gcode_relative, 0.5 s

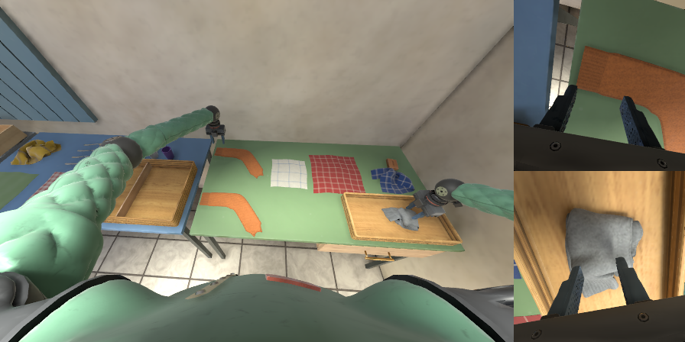R 486 -758 884, 0 0 -100, -100 0 0, 42. L 970 247 901, 0 0 -100, -5 -100 0, 56. Base. Head 0 52. Camera 139 -5 1668, 61 0 -79, 0 -100 0

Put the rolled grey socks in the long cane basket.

T1 G91 G1 X7.6 Y55.6 Z3.8
